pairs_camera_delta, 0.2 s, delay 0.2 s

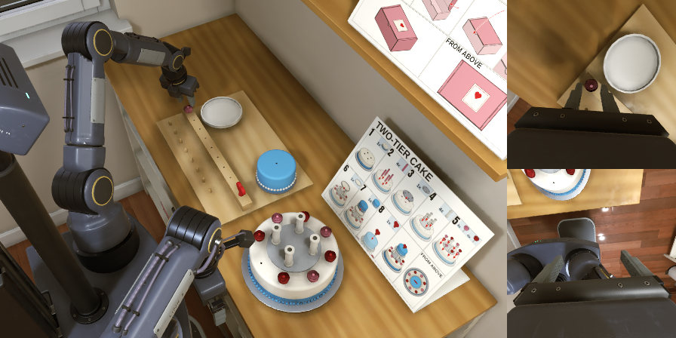R -91 237 969, 1 62 78, 47 69 -55, 110. L -218 -223 1643, 11 44 89, 91 32 -27, 34. Base. Camera 1238, -1 -62 -78

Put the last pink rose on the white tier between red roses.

R: position x=+0 y=+0 z=+0 | L: position x=+1 y=+16 z=+20 rotation rx=-0.1 ry=-0.7 rz=+0.0
